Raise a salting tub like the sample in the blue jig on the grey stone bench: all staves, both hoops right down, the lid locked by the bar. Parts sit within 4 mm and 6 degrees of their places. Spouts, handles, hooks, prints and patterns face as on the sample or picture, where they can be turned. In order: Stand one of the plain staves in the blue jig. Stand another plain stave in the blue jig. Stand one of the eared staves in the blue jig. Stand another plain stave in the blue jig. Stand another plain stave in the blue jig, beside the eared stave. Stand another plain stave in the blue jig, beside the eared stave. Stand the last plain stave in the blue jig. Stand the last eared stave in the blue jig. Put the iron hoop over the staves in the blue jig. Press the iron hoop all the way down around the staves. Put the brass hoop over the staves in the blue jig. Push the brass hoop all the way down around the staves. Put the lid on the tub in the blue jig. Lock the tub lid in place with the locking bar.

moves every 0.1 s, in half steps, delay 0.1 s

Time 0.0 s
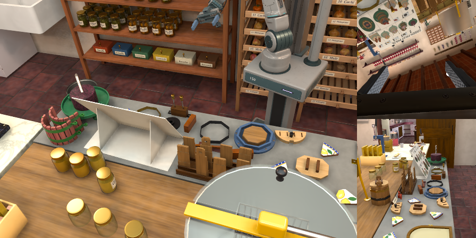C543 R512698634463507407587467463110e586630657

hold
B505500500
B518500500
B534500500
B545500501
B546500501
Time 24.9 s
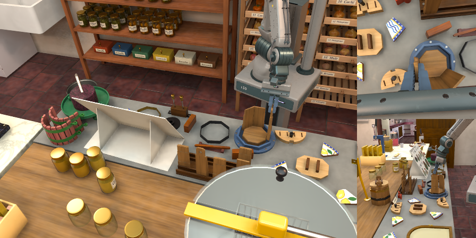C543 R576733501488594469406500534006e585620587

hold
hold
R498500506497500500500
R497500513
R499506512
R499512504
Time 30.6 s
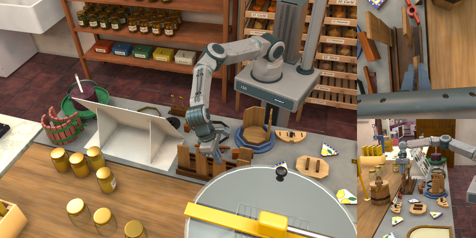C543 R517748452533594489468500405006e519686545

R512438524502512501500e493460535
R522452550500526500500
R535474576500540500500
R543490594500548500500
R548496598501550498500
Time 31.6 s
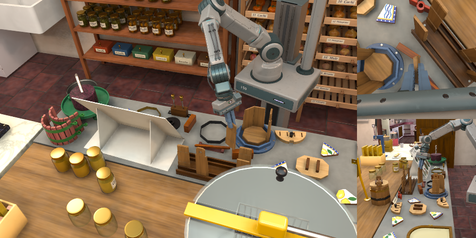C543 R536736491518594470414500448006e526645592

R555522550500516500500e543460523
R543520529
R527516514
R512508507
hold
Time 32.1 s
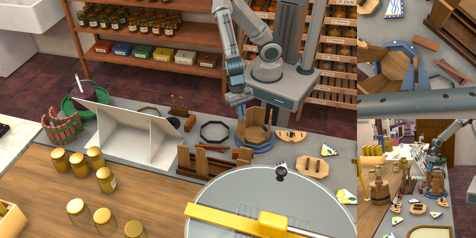C543 R547741501515594468409500458006e533639594

hold
hold
R512500507502500501500
R522502514
R517506511
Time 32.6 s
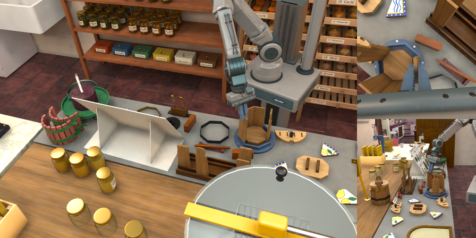C543 R549741503514594469409500458006e535638595

R505512504
R500518500
R502522501
R502522501
R500522500
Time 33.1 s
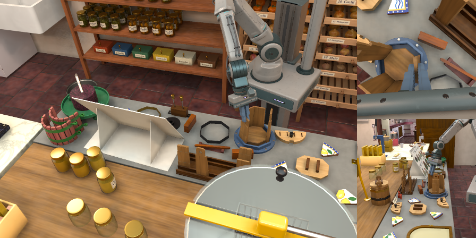C543 R550746503514594468409500458006e534638592

R500514500
hold
hold
hold
R500500500500500500526
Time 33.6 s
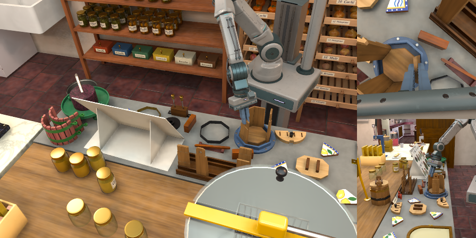C543 R550748503514594469409500458006e534639591

hold
hold
hold
R500490497500498500500
R499474492500496500500
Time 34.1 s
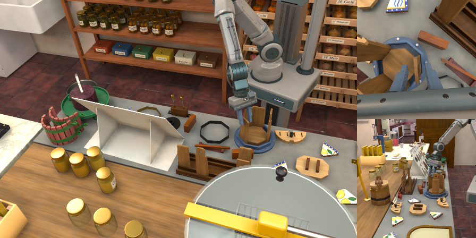C543 R550747503515594469410500457032e534639591

R496460479500488500500
R494452459502476501500
R491460437502462501500
R490480419500452500500
R486498411501446498500
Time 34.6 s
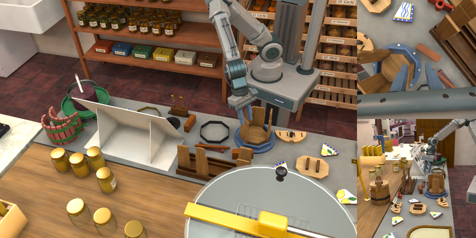C543 R548737490522594474425499434032e525648585

R486506408503444500500
R486508411502446501500
R487510416499452502500e484578406
R487508432499464502500e495564422
R490506454500480500500e504538450
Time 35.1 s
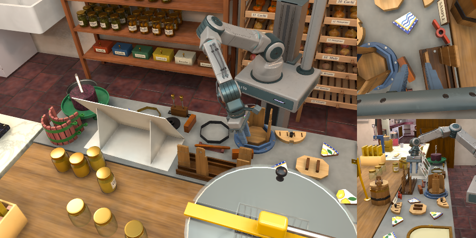C543 R544740467531594488462501407032e517670560

R496502476500492500500e505514474
Re502504491
hold
R500500500
hold
R501508498
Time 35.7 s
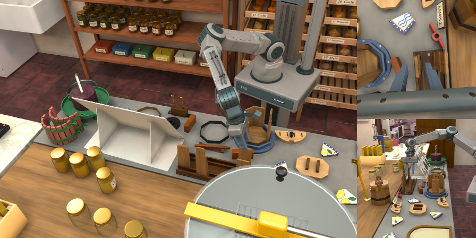C543 R544741464531594490466501406032e518672557

R501522498
R503536500
R503544500498500499500
R503536500
R500518500
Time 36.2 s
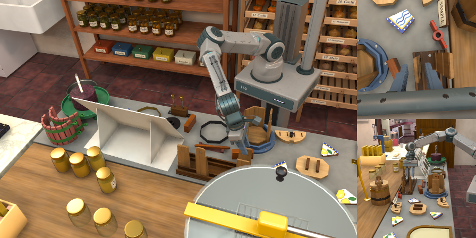C543 R544749464532594489466501406032e517675556

R500504500500500500468
hold
hold
hold
R499494502
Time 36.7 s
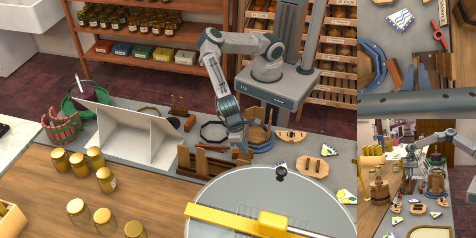C543 R544750464532594489466501406006e516675555

R499484502
R502466504500498500500
R508450509500492500500
R522446524500482500500
R535454546500466500500e497482523
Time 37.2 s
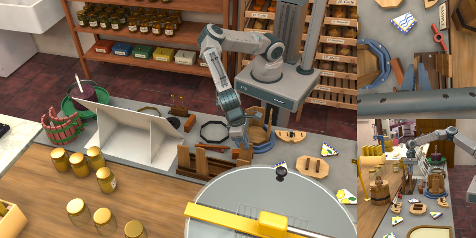C543 R546740466532594491472500404006e518671558

R546470561500454500500e492490527
R551488571500446500500e492494524
R555500573500444500500e491498521
R553506572500446500500e492502517
R547514567502452501500e493504512
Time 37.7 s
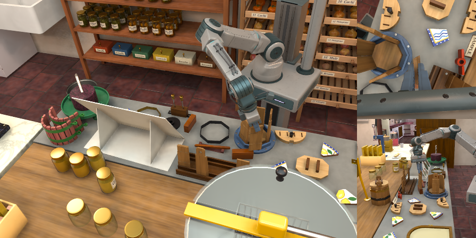C543 R560737485533594506520499402006e516669564

R543520559502458501500
R534520544501470498500
R521514529501486498500
R509508515500496500500
R503504505
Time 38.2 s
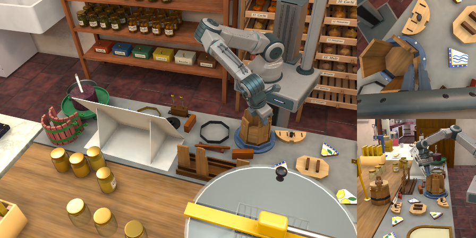C543 R568741495530594514542500409006e514670566

hold
hold
hold
R506502505
R513506510498500499500
R509510507
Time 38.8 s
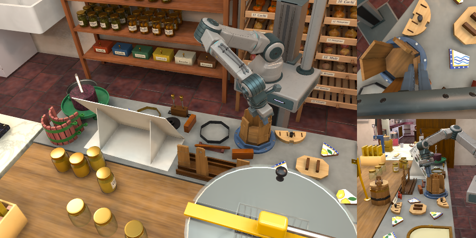C543 R569742496531594513542499409006e514669566

R503512502
R500518500
R500522500
R499524502
R499522502
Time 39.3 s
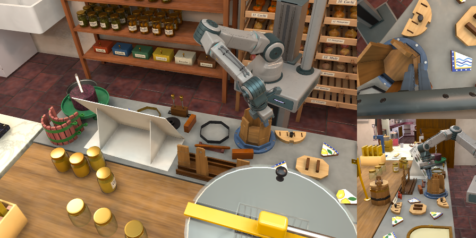C543 R569747497531594513542499409006e514671566

R500514500
hold
hold
R500502500500500500526
hold
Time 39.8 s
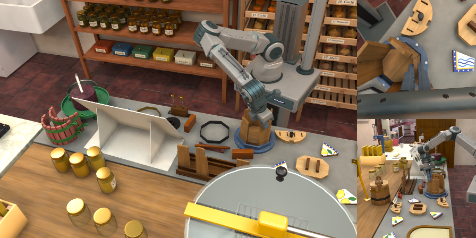C543 R569749497531594513542499409027e513672565

hold
hold
R498490499
R494474498500502500500
R482462491500508500500e500492510
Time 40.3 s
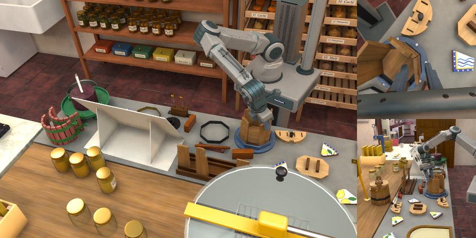C543 R569746496531594513541499409032e514671566

R463456479500516500500
R445466467501526498500
R429484457501532498500
R420496450500536500500
R419500447500536500500
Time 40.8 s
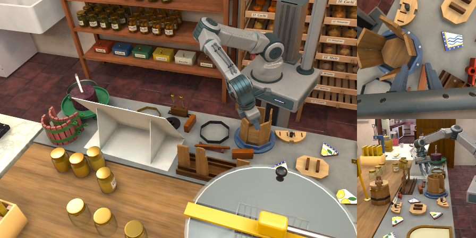C543 R553739487534594506518499402032e513670568

R433502440500536500500e498518480
R451502426500538500500
R471502411500538500500
R486502401500538500500
R492502400498536499500
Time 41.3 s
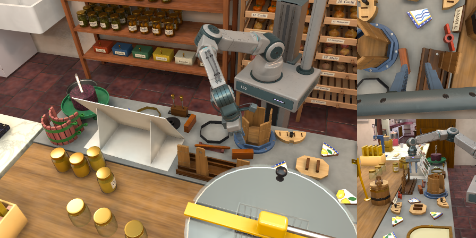C543 R541740465534594495482501402032e516675556

R493502405498534499500
R495502425500526500500
R500502452500514500500e520520462
R501500476
R499498492499502502500
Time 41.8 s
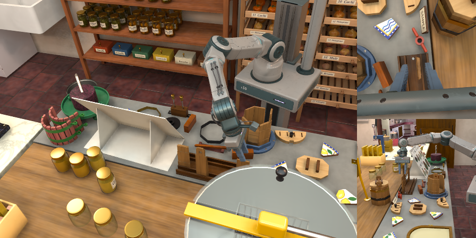C543 R540741449533594489464501407032e523680543

hold
hold
hold
R500516500
R500532500
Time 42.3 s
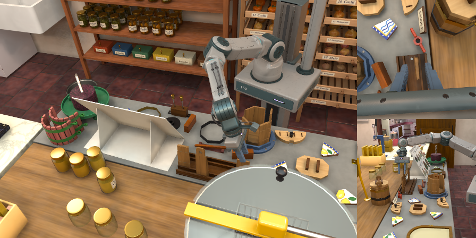C543 R540742448533594488463501407032e523680543

R497542500
R499542502
R499528502
R500510500
R500502500
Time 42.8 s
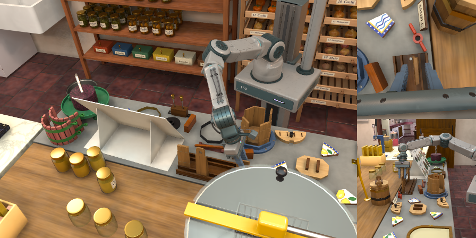C543 R540750448533594488463501407032e522683543

R500500500498500499468
hold
hold
R500500500
R500498500
R500486500
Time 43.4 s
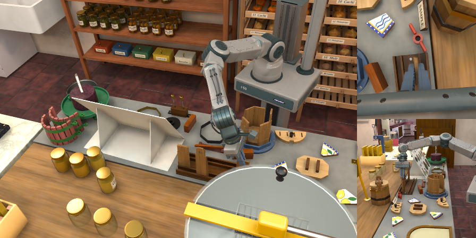C543 R540750449533593488464501407006e521683543

R502470501
R508448506499502502500
R519432515499506502500e502460520
R539430531500512500500
R555438546501516498500
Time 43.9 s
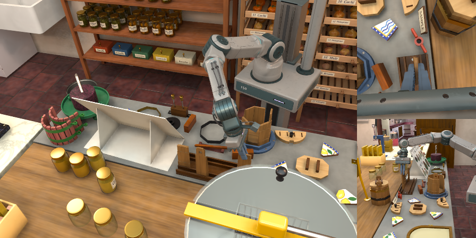C543 R543738451532594486460500408006e522674548

R565440553501518498500
R569442554500520500500
R569444554500522500500
R569442554501522498500e529432553
R568442556503520500500e532436553
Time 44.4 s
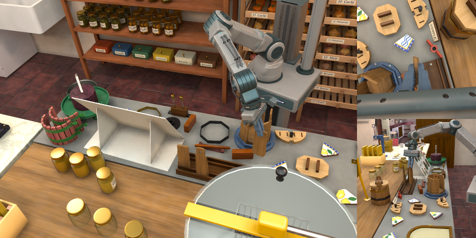C543 R560722465529594480444500417006e528653564

R565444556501520498500
R555444563500520500500
R543444572500520500500
R534446577501520498500
R531452580501520498500e542456586
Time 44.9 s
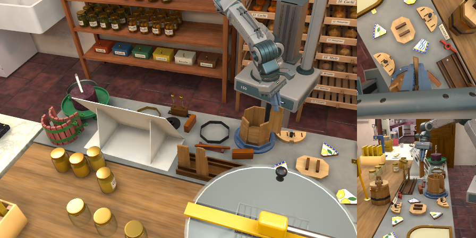C543 R574707480525594475430500429006e537639579

R530468585503522500500e539464589
R529486589503522500500
R529510586501520498500
R527532582500520500500
R523556571500518500500
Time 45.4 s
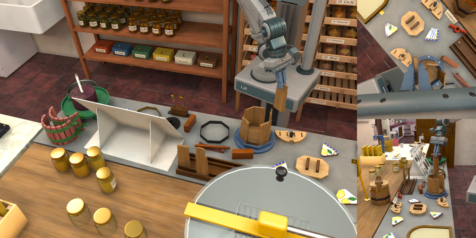C543 R583701503520594471417500445006e547630603

R519574560501516498500
R511584547501512498500
R503590535500510500500
R488588516
R472584496
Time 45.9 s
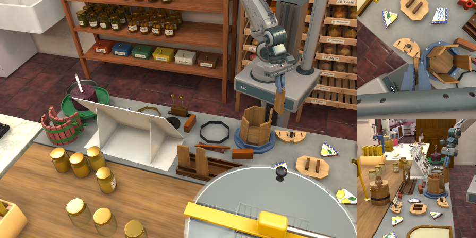C543 R587724519515594468409501458006e553627609

R467574487
R470562487
R479542491
R485526493
R491514498
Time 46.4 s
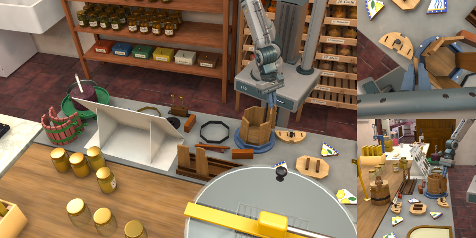C543 R580740516516594469410501457006e554626597

R497504500
hold
R500498500500502500500
hold
R498500499
